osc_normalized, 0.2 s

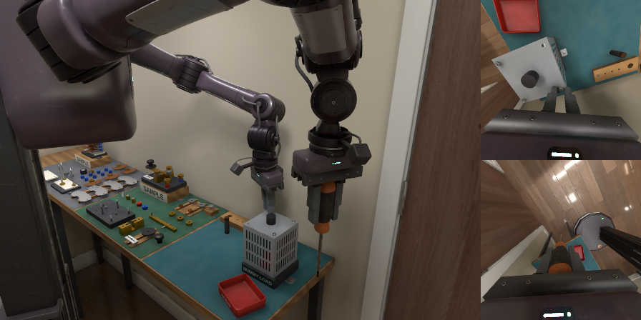R 431 -250 334, 0 0 -100, -100 -1 0, 29. L 475 84 171, 10 1 -99, -6 100 0, 15. Base. Camera 116 -721 647, 30 88 -36, 94 -33 -1

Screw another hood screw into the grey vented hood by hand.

[0.000, 0.000, 0.000, 0.000, 0.000, 0.000, 1.00, -0.003, -0.001, -0.004, -0.008, 0.065, -0.001, 0.59, 0.000, 0.000, 0.000]
